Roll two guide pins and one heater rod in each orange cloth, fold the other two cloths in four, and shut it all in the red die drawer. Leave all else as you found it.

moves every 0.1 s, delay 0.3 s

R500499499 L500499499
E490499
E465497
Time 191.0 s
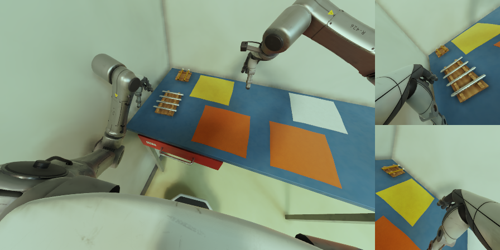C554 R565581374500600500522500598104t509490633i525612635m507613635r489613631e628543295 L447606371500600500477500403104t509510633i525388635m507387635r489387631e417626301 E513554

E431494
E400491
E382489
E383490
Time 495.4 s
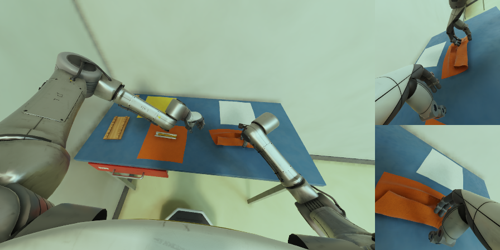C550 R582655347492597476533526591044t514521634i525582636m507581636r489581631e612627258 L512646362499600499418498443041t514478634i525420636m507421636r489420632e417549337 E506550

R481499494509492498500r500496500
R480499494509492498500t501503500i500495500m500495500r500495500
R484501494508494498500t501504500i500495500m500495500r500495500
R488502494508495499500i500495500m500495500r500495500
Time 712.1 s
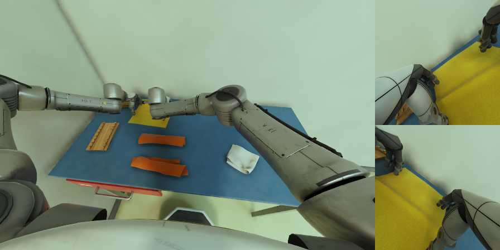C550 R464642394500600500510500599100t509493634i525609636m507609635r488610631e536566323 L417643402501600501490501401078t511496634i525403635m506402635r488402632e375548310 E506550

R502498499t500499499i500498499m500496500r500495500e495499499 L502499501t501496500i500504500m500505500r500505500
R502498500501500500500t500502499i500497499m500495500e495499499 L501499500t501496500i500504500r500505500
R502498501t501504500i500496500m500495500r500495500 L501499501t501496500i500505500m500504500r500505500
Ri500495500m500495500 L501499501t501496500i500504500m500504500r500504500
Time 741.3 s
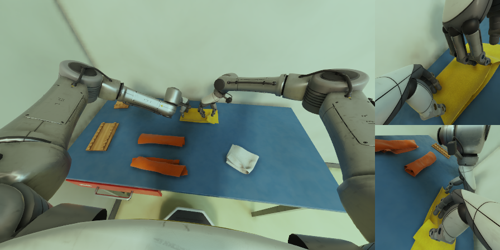C551 R532638383517599498402517510033t515526635i525575636m507576635r488576631e599551320 L496647396499600498465498406034t514475634i525424635m506424635r488424632e416554336 E506550

R500513498
R500515498 L500500499
R501511498e494507502
R502506498
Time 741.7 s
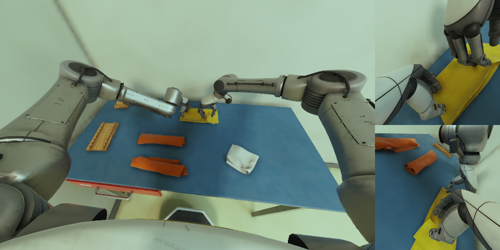C550 R532640383517598498402517510033t515526635i525575636m507576635r488576631e599552320 L496647396499600498465498406034t514475634i525424635m506424635r488424632e416554336 E506550

R503502498
R506500498
R508499498
R509499498
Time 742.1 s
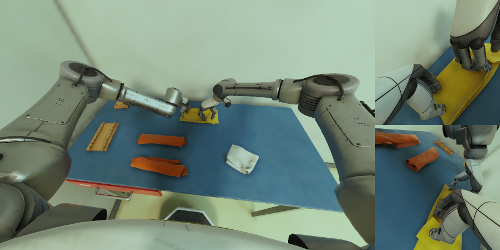C550 R533645383517598498402517510033t515526635i525575636m507576635r488576631e598555320 L496647396499600498465498406034t514475634i525424635m506424635r488424632e416554336 E506550

R509499498
R508500498 Lt500499500
R508500499
R508499499
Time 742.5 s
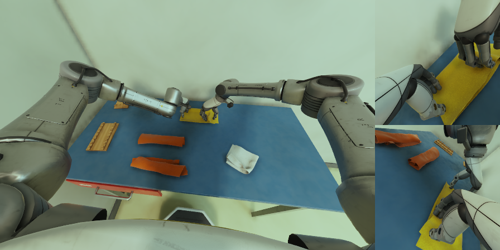C550 R536645383517599498402517510033t515526635i525575636m507576635r488576631e600555319 L495647396499600498465498406034t514475634i525424635m506424635r488424632e416554336 E506550

R508499498
R507499498
R507499498
R508499499
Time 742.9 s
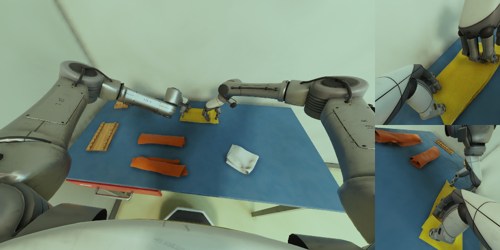C550 R540645383517599498402517510033t515526635i525575636m507576635r488576631e602555318 L496647396499600498465498406034t515474634i525424635m506424635r488424632e416554336 E506550

R508499499 Lm500500501
R508499499 Lt500501500
R508499498
R507499498
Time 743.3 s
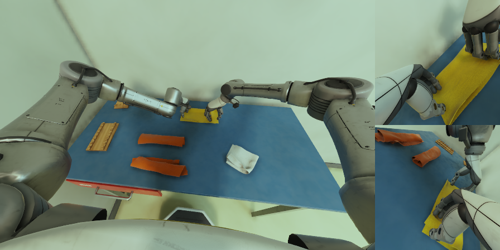C550 R543645383517599498402517510033t515526635i525575636m507576635r488577631e605555317 L496647396499600498465498406033t515474634i525424635m506424635r488424632e416554336 E506550

R507499498
R508500499
R508500499
R507499498
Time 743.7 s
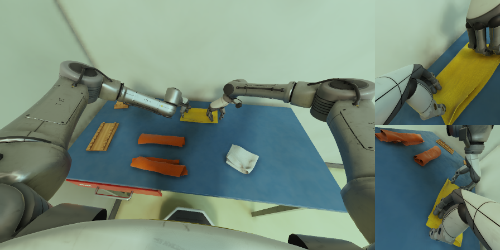C550 R546645383517599498402517510033t515526635i525575636m507576635r488577631e606556316 L495647396499600498465498406034t514475634i525424635m506425636r488424632e416554336 E506550

R507499498e499500501 Lm500500499
hold
hold
Lm500499500
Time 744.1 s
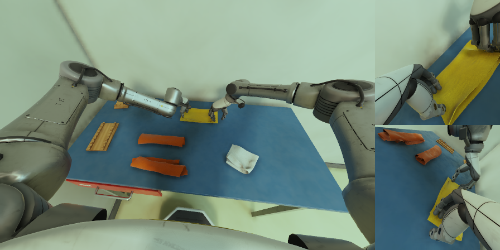C550 R549645382517599498402517510033t515526635i525575636m507576635r488577631e608556315 L495647396499600498465498406034t514475634i525424635m506425636r488424632e416554336 E506550

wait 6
R499500498 L500500499m500500501
R499501498
hold
hold
